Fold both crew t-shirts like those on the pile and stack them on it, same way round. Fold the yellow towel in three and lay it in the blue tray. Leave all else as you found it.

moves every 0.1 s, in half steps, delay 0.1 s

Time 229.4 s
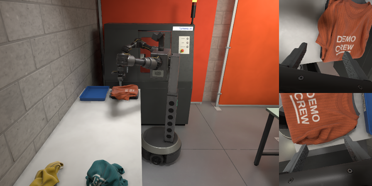C523 R451673824501595470400501499080e496588884 L452676734497592539514462591080e464592650

R502516520488500500500 L500516492512534522500e522524465
R500516520488500500500 L500516492512534522500
R500516524486500501500 L502518491512534522500
R500518524486500501500 L502516491513534524500
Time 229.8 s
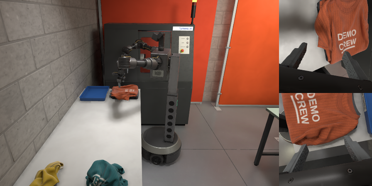C523 R451676828501593462400500499080e499593890 L452679732494588547541459582080e469597643

R502518522486500501500 L503518493511534524500
R502520522487500498500 L503518493511536524500
R502520520488500500500 L503520493512536522500
R500522522488502500500 L505522493512536522500
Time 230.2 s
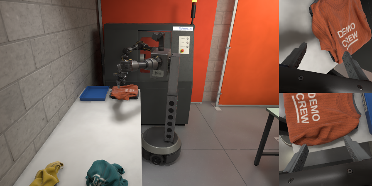C523 R452680832501589454400501499080e502598895 L452683731492583555564462566080e473604637

R502524520488500500500 L505524493512534522500
R502526520488500500500 L505524495512534522500
R503528518488500500500 L504526497512534522500
R503528518486500501500 L504528497512536522500
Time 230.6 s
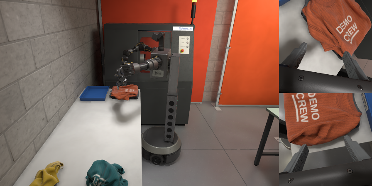C523 R452685836501585447400500499080e505603899 L453687730495577563583468546080e478610632

R503532516486500499500 L504532499512536522500
R503534514486500499500 L506534499513534524500
R504538511482500499500 L505536503517528523500e504524497
R506540509476500500500 L503540504522524522500
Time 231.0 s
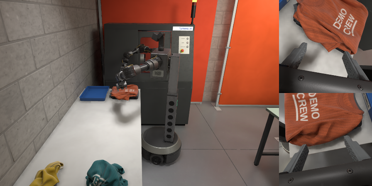C523 R452691839501579439400501499080e508609902 L454693730499571570595479524080e480615631

R509550506469500500500 L503550506531520523500
R511558506467502500500 L503558507533516522500
R513564506467502500500 L501564506533512522500e503568507
R513562504469500500500 L501562506530512519500e500568512
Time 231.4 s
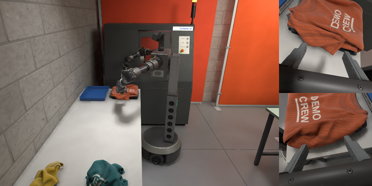C523 R454701840501566425400501499080e511620904 L454703731499557582599490508080e481622630

R511554502476500500500 L503554506525510516500e499562514
R508542500482500499500 L503542506521508512500e493548518
R506522501 L503524504
R504508501496500501500
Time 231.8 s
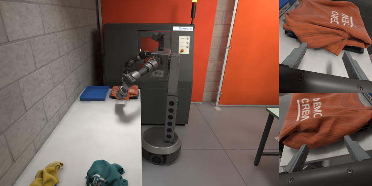C523 R456710841501554416400501499080e512632903 L454713732500543590600499501080e480634633

hold
R500500500
hold
R502510500498500500500
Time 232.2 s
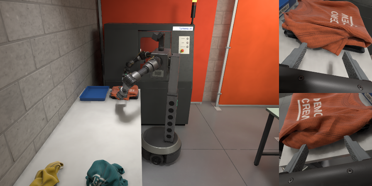C523 R456711841501553415400500499080e512634903 L455713732500542591600500501080e480635634

R510524498494500499500
R516536497490502500500
R515540495488502500500
R513536493488502500500
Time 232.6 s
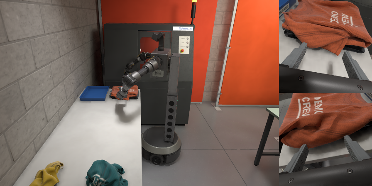C523 R458716840501548413400500500080e513639902 L455713732500542591600500501080e480635634

R508534490488500500500
R505530485490500500500
R504528477490500500500
R502520477
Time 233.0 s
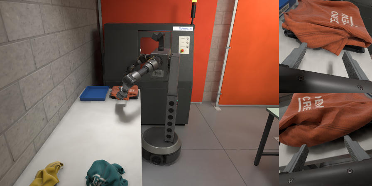C523 R460722838501543410400500500080e513645900 L455713732500542591600500501080e480635634

R502510487496500501500
R499502496
hold
hold
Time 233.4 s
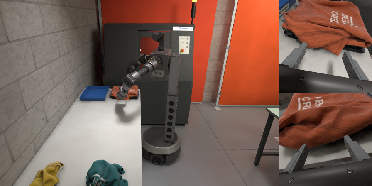C523 R460724836500540408400500499080e513648898 L455713732500542591600500501080e480635634

R501498494
R502494487
R502490479
R501488475
R501484471498500500500
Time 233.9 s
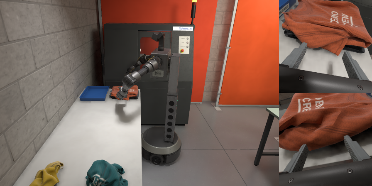C523 R460723834500540409400500500080e513648899 L455713732500542591600500501080e480635634

R501480471496500501500
R500480469496500499500
R500484469496500499500
R500492467
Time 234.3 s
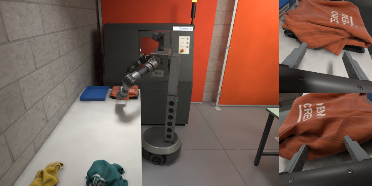C523 R460720828500539408400500500080e514647899 L455713732500542591600500501080e480635634

R500496467
R500496465
R502496465
R502498465
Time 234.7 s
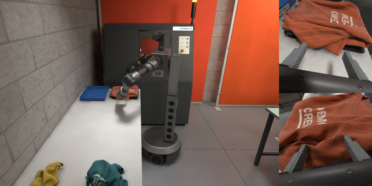C523 R460718822501538407400500499080e513648898 L455713732500542591600499501080e480635634

R501500463
R499500462
R501500461
R501498463
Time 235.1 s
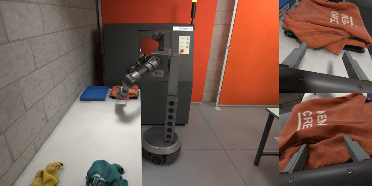C523 R460718814501538407400501499080e511650896 L455713732500542591600500501080e480635634

R502500467
R499500472
R500500478
hold
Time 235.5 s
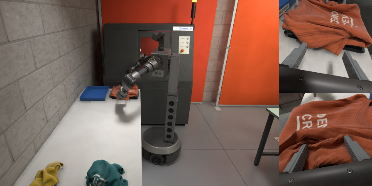C523 R460718809501538407400500499080e510651894 L455713732500542591600500501080e480635634

hold
hold
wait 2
R501496506502500502490
R501492516502500502490
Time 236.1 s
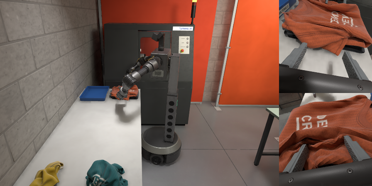C523 R460718807501538407400500499080e510652894 L455713732500542591600500501080e480635634

R501486526504500501490
R502482532508500500490
R500478535514500499500
R499474537520500500500
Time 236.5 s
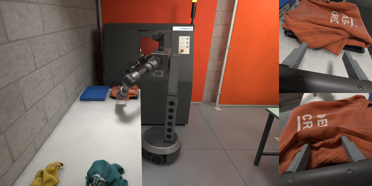C523 R460716811500541409400500500070e511648896 L455713732500542591600500501080e480635634

R496470535525500501500
R496464535529500501500
R497464529528500499500
R498462523531500500500
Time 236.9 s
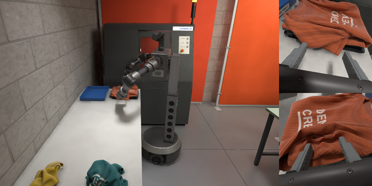C523 R460710818500554416400499500060e511638901 L455713732500542591600500501080e480635634

R498462511531500500500
R498462502533500500500
R499462496532500498500
R499462492533500500500
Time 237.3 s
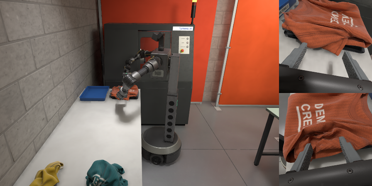C523 R459703821499569428400499500060e509627902 L455713732500542591600500501080e480635634

R498462488531500500500
R499466486527500501500
R499470486522500500500
R499478486516500499500
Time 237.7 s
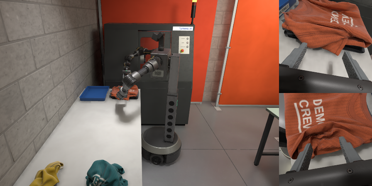C523 R459696819499582443400499500060e503617898 L455713732500542591600499501080e480635634

R500488492510500500500
R501494496e493482493
Re499492496
hold
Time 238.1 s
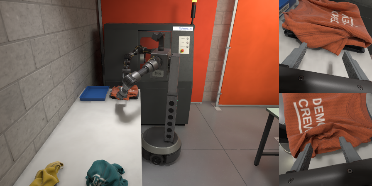C523 R459693817499587450400499500060e500612895 L455713732500542591600499501080e480635634

hold
B500500504
B500500517
R500500500 B500500534
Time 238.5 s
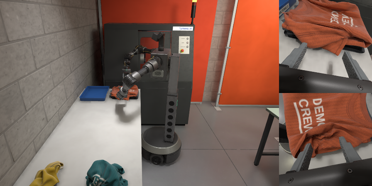C523 R459693817499587450400499500060e500611895 L455713732499542591600500501080e480635633

R499500496500498500500 L501500496 B500500551
L501500494 B500500562
R499500494 B500500568
B500500568
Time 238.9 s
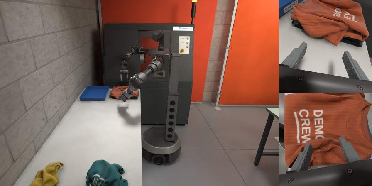C523 R453693802506586450401499486060e483612884 L460713717488542590599499514080e498635622

B500500561
B500500549
B500500533
R501500504 B500500516
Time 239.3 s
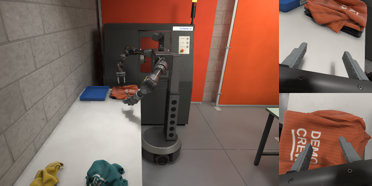C523 R448693779515587452405499469060e463612866 L470713697472542586595499531080e524635611

R499500506 L497500505
hold
hold
hold
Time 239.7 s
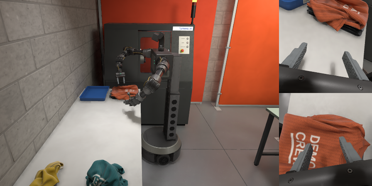C523 R447693777516587453406499466060e460612863 L472713695469542585594500534080e528635610

hold
R499496506502506500478 L493492503497498494460
R497494517506514497500 L484484511492496489460
R495488529509524496500 L471472522489494484460
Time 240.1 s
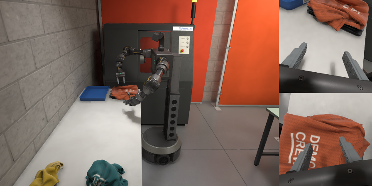C523 R447693777515587453405500468056e461611864 L471713695470544585594498535080e527634610

R494486536511530494500 L466466527484494479465
R493484540513536493500 L461462530481492473500
R492484542515538491500 L459460530480492471500
R490484543515540493500 L458462534480490471500
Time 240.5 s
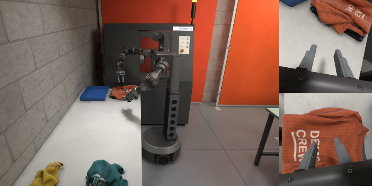C523 R446691783511589456401504485038e463609868 L465707700473555579592490539040e522629612

R492484542515540491500 L458464536478490471500
R494486542517540493500 L460468538478490470500
R493486540517540493500 L462470538478492470500
R494488536517540493500 L462476538480490469500
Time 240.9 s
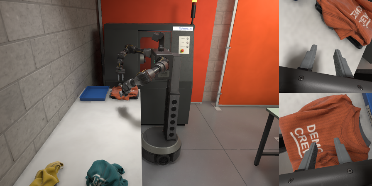C523 R445688791505593463401510513038e465606871 L457701706480569569586478547039e509621618

R492488534515540491500 L465478539478490471500e417450566
R492488534515540491500 L467486541478490471500
R494490534515540491500 L467490543478490471500
R494492532515540493500 L468494545481486473500
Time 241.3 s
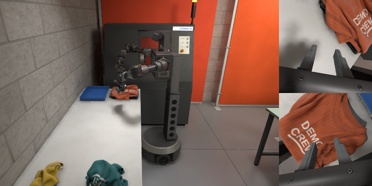C523 R443685798501596472409513539038e465602872 L451696714490581558577469555039e494613630

R493494528513540493500e498482490 L468498545479482477500
R494494523511542494500 L468500545479476484500
R494494523511542496500 L468502547477470488500
R494494523509542496500 L468504549478466490500
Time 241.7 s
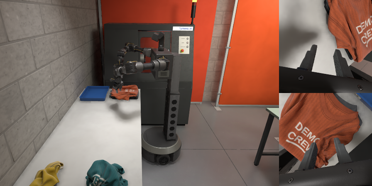C523 R442684803499598481423512563038e465599871 L444696722498589546565466568039e481608645

R494494523509542496500 L469504551478466492500
R494494523509542496500 L471506550478466492500
R494494522509542496500e500480492 L471506552476466492500
R493496520507542495500e502468487 L471508552476466490500
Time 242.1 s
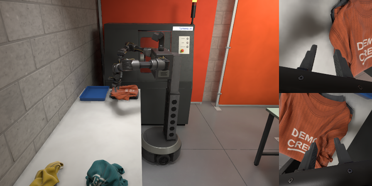C523 R441683808498599487444509583038e465598871 L439697732495595532546474585039e473606661

R495496519509542494500e500474488 L474510556478466490500
R495496517509542494500e496488489 L474512558478466492500
R495496517509542496500e495488485 L477516559478466492500
R494498513507540497500e496478480 L478518555478468492500
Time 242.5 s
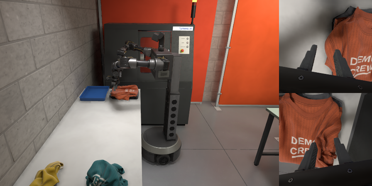C523 R440682812498600494470506595038e465594869 L433699742496599517524485596039e467606683

R496498513507536497500e499476484 L483520550480470492500
R498498509506530497500 L488516543483476495500
R499498504506522497500 L490512534487482496500
R500498502504514499500 L493506520
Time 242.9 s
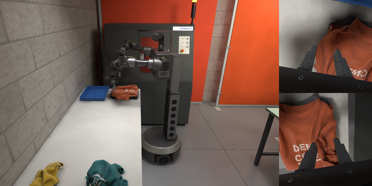C523 R439682814500600499496501600038e465591865 L430702753500600502503498600039e466610709

R500500500 L497504507498496500500
hold
L502500498
hold
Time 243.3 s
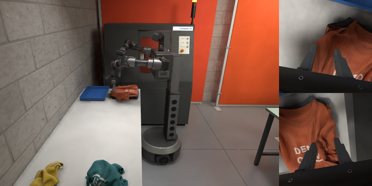C523 R439682814500600500500500600038e464591865 L429703754500600500499500600039e467611711

hold
L495506505500500500497
L489514508
L484526511
